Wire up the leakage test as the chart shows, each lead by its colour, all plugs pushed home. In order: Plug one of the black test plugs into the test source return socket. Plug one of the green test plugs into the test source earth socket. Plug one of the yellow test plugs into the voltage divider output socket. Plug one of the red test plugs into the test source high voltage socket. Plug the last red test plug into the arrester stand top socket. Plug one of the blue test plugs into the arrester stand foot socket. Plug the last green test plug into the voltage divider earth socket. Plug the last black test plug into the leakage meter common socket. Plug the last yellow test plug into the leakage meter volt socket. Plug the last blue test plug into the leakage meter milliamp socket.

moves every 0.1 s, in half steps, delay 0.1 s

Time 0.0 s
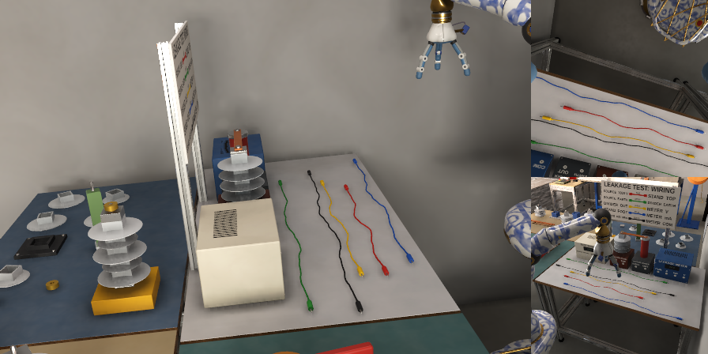C520 R628594718499600500488500401142t500418647i571541647m429541647e680561662

hold
B503501500
B510503500
B520505500
B529507500
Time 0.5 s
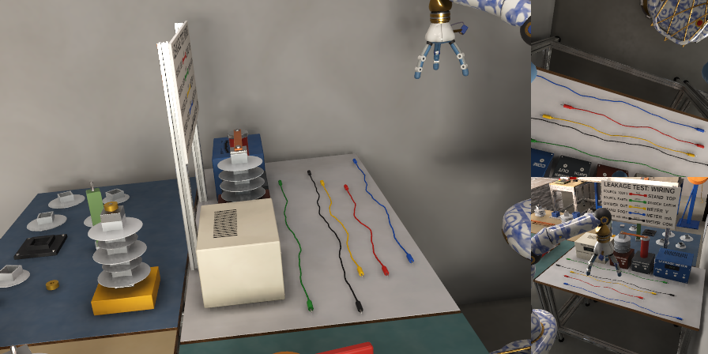C520 R625594717499600500488500401142t500418647i571541647m429541647e678561662

B536509500
B541511501
B544512501
B544512500
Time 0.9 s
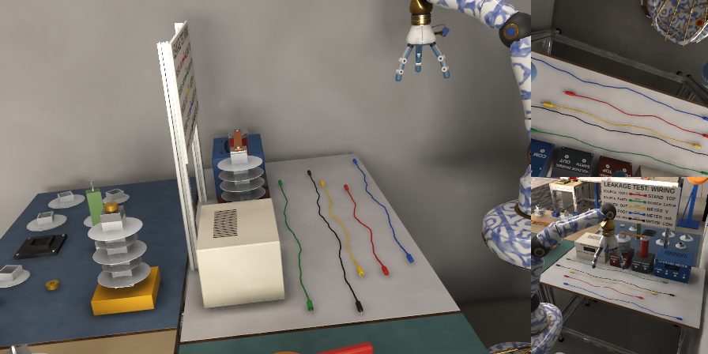C520 R609594715499600500488500401142t500418647i571541647m429541647e663561660

B541511500
B535509500
B528508500
B519505500
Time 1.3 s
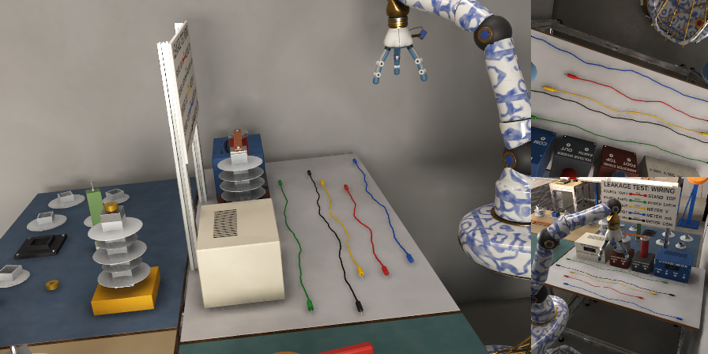C520 R592594713500600500488500401142t500418647i571541647m429541647e646561658

B509502500
hold
hold
hold
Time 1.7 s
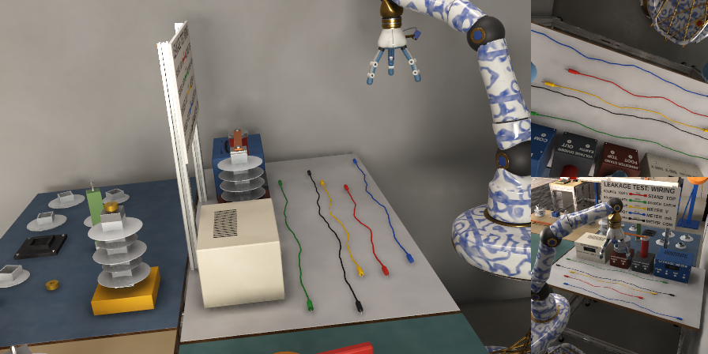C520 R589594712499600500488500401142t500418647i571541647m429541647e641561657

hold
hold
hold
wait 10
R497508483500496500500t500505500i496498500m504498500
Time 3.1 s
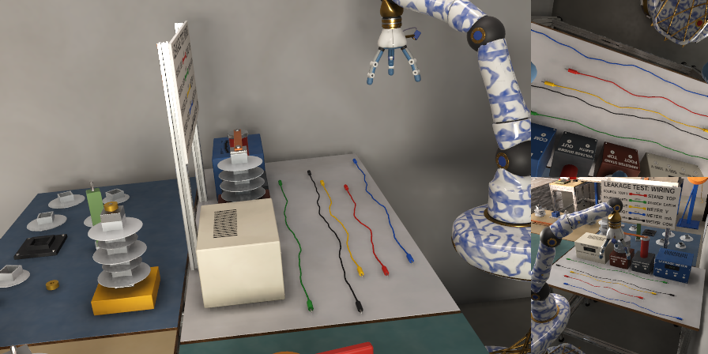C520 R589594712499600500488500401142t500418647i571541647m429541647e641561657

R493516462500492500500t500510500i491495500m509495500
R488528429500482500500t500511500i490494500m510494500
R484538403500472500500t500510500i491495500m509495500
R480546386500462500500t500507500i491495500m509495500
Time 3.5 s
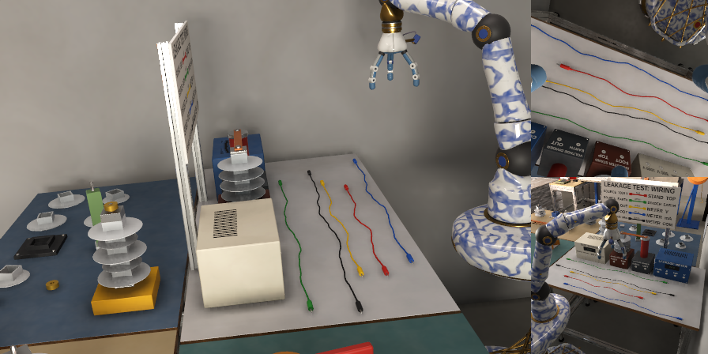C520 R588598705499600500494500400128t500428647i562536647m438536647e643559651

R478548381500456500500t500506500i491495500m509495500
R478550381498454499500t500505500i491495500m509495500
R478550381497454501500t500506500i491495500m509495500
R476552380497452501500t500507500i491495500m509495500
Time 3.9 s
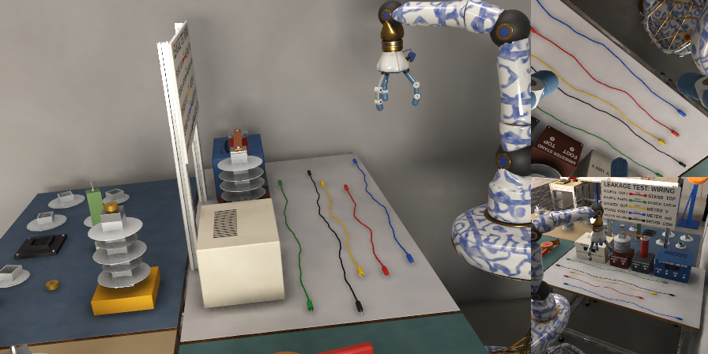C520 R583608681500600501524501403106t500436647i552530647m448530647e649556634

R478552381500452500500t500508500i491494500m510494500
R478552381500454500500t500508500i490494498m510494498
R478552381497454501500t500508500i490494494m510494494
R476554380497454501500t500508500i490494490m510494489
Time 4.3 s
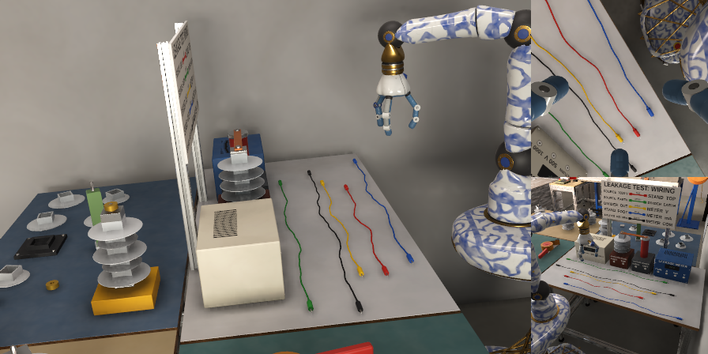C520 R579619655500600501555501417083t500446647i541523647m460523647e654555625

R476554382497454501500t500508500i489494488m510494488
R476554382497452501500t500511493i490495491m509495491
R478554383497452501500t500512489i491495495m508495496
R476556382499454502500t500512487i498499499m503498499
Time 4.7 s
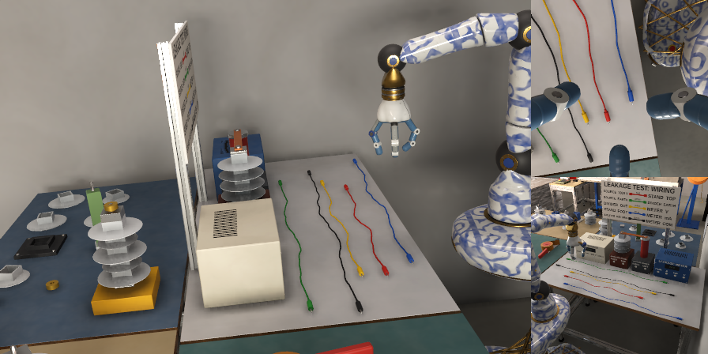C520 R574631630500600500580500440054t500457646i527516634m473516634e654555625

R476556382499454502500t500511492i497498500m504498500
R474558381497452501500t500508496e422510547
R475560384497454501500t500506499m502499500
R472560385497456501500t500496503i496498498m504498498
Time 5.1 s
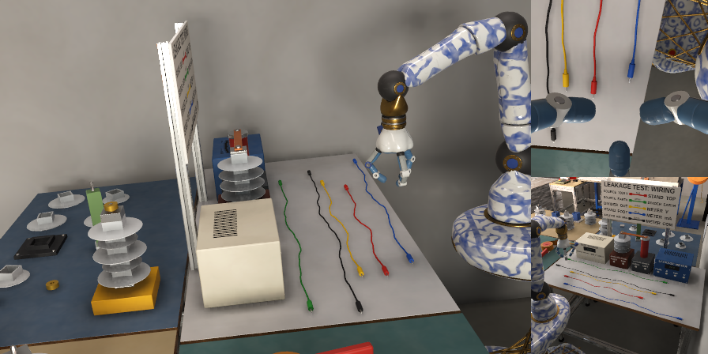C520 R570643606501600501596500471037t500472633i522513633m478513633e642556632

R473562383497458501500t500503499i487493492m513493492
R474566390497468501500t500499499i501500500m499500500
R479566403497478503500t500504498i503501502m497501502
R484554427497488503500i507504504m493504504
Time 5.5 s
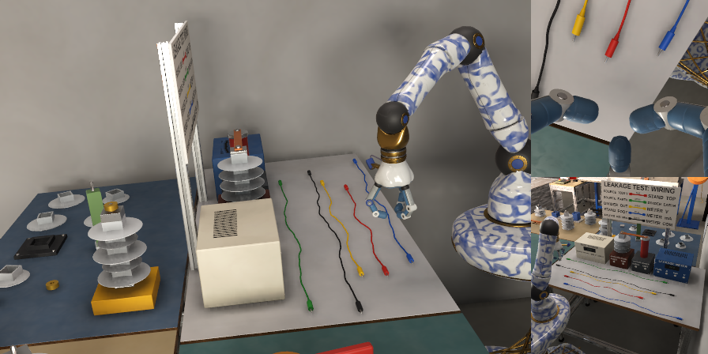C520 R565656582501600501600499500024t500473633i515509629m486509629e618564635

R490536454
R492518479499500502500
R496506494
hold
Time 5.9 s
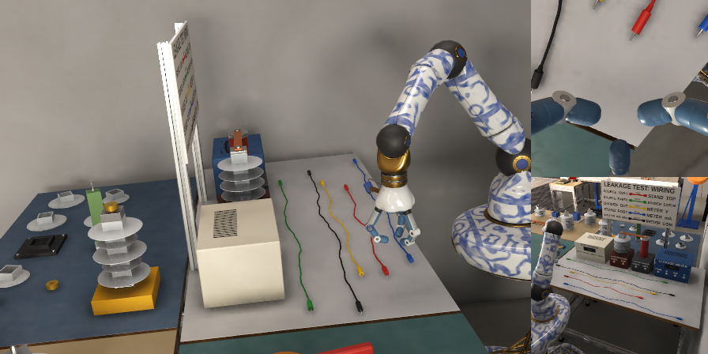C520 R563665571500600500600499505033t500475633i521512633m479512632e608570631

hold
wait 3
R499500502
hold
hold
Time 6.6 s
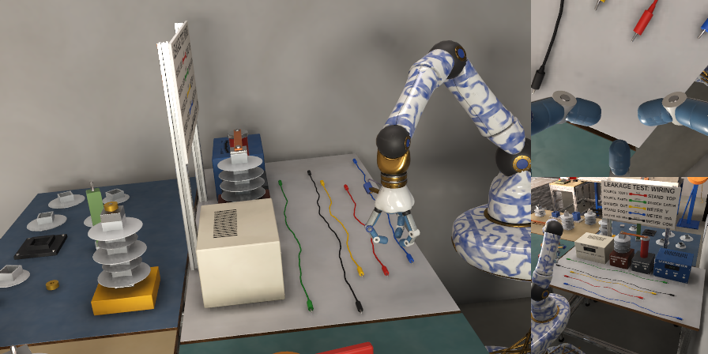C520 R562665572500600500600500505033t500475632i521513633m479512633e608570631

R500498500
hold
R493500495
R482502486
R465510469
R447522452500502500500
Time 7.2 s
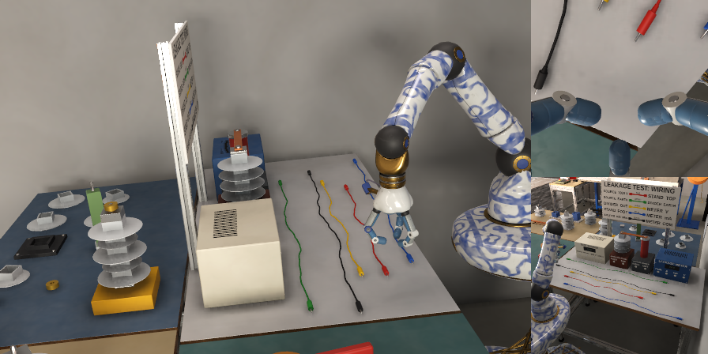C520 R561665570500600500600500505033t500475632i521513633m479512633e606571630

R439536445
R444546449
R458544462499502502500
R475532478
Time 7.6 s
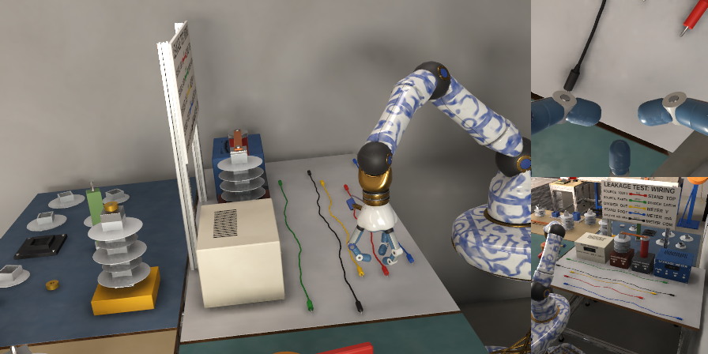C520 R549671560501600500600499505033t500475632i521513633m479512633e594582622

R489518491
hold
hold
hold
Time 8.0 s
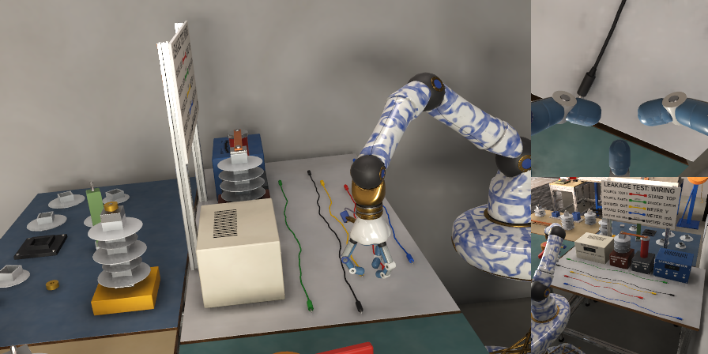C520 R546676557500600500600500504033t500475632i521513633m479512633e591587619

R496506498
R491516496
R484530493
R477540492500498500500
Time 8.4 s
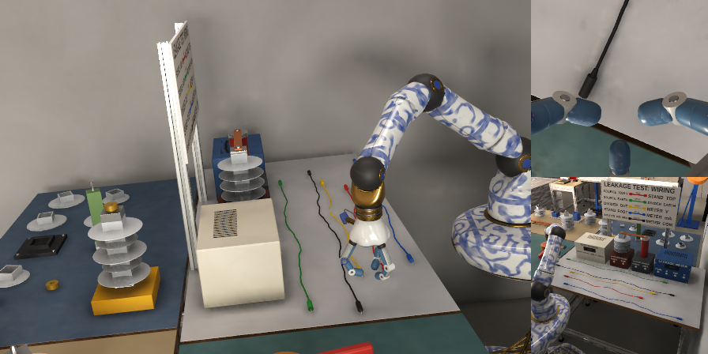C520 R545677557500600500600500504033t500475632i521513633m479512633e590588618

R475548493
R477554497499498502500
R484552497499498502500
R489546495
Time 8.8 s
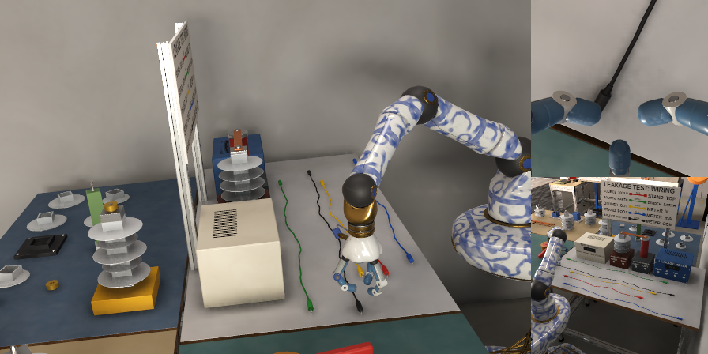C520 R540687555500600500600500505033t500475632i521513633m479512633e586595615

R492534494
R496526494
R499516493
R500510496
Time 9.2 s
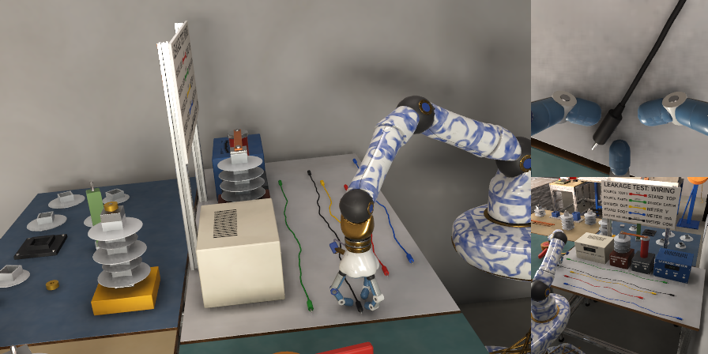C520 R538695554500600500600500505033t500475632i521513633m479512633e583600613

hold
hold
R500500500500498500500t500506500i496498500m504497500
hold
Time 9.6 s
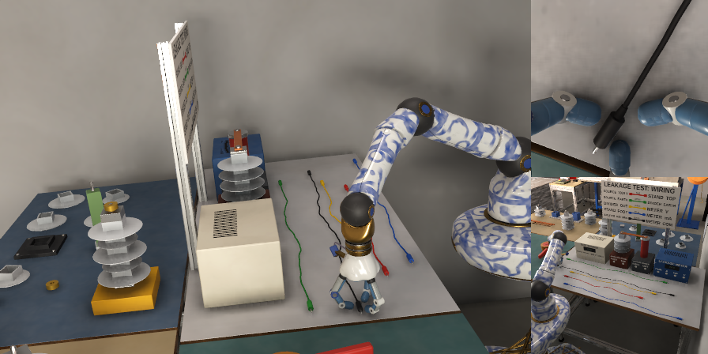C520 R538696554500600500600500505033t500475632i521513632m479512632e583601613

R500500500500498500500i496497500
Rt500503500i496497500m504498500
Rt500503500i496498500m504498500
Rt500503500i496498500m504498500
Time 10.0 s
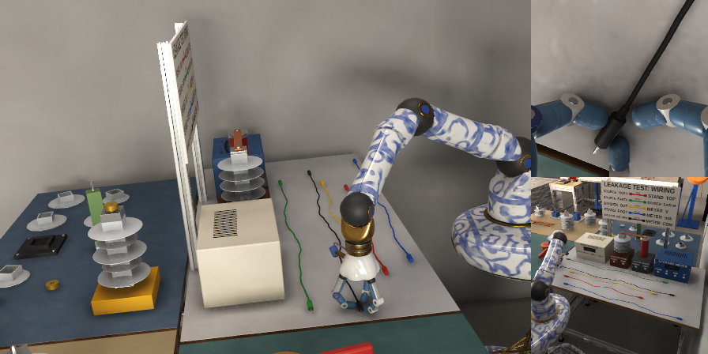C520 R538696553500600500600500507022t500481632i517510632m483510632e583601613

Rt500504500i496498500m504498500
Rt500498500i496498500m499500500
R500500500t500499500i500499500m500499500
Rt500506497i493496495m508495495
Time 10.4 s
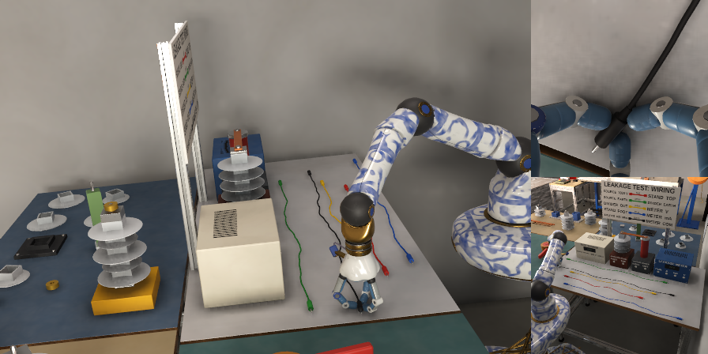C520 R538696553500600500600500507016t500483633i513508633m486509633e583601613

Rt500513492i487492488m516491488
R500498500t500516489i482489484m519489484
R500494500t500512492i487491490m512491490
R500488500t500511494i490492493m508492493
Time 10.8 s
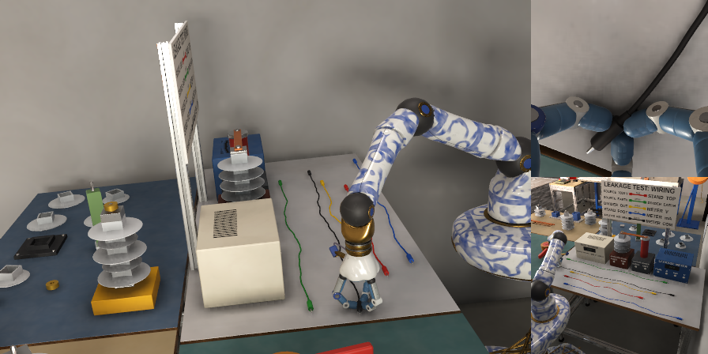C520 R538696553500600500600500507008t500485631i509507629m493507629e583601613

R500472500
R500458500i490492492
R500454500
R500462500
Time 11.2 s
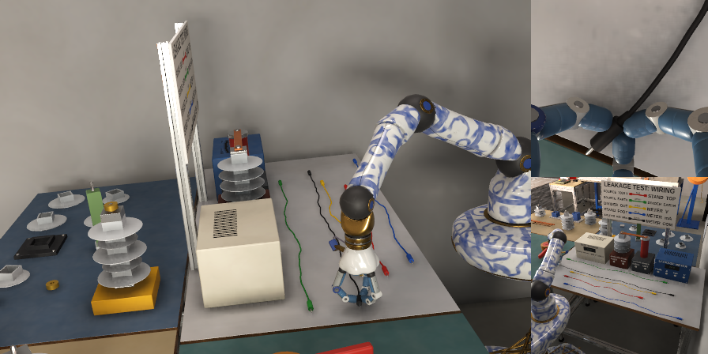C520 R538691553499600500600501507008t500485632i508507630m494507629e584598613

R500476500
hold
hold
hold
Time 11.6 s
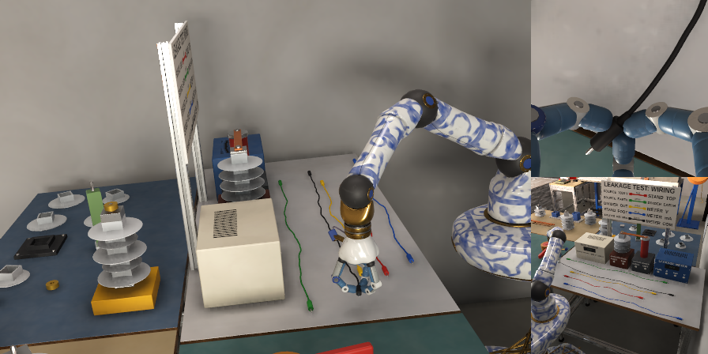C520 R538686553500600500600500507008t500485632i508507630m494507629e586596614

R500488504498508499500
R498476514496518500500
R493466532490534502500
R488462547488546503500
